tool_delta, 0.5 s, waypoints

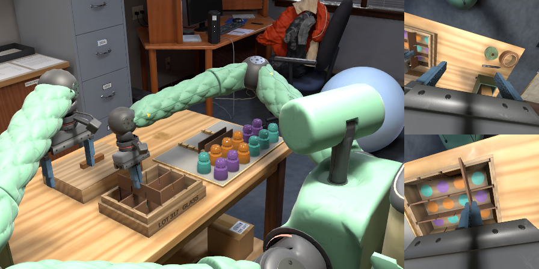R -213 772 1252, 17 98 -13, -61 0 -79, 3. L -321 557 965, 0 100 0, -58 0 -81, 110. Base. Camera 883, -1 43 90, 100 2 0

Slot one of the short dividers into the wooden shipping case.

R497499512500500500497 L500500500
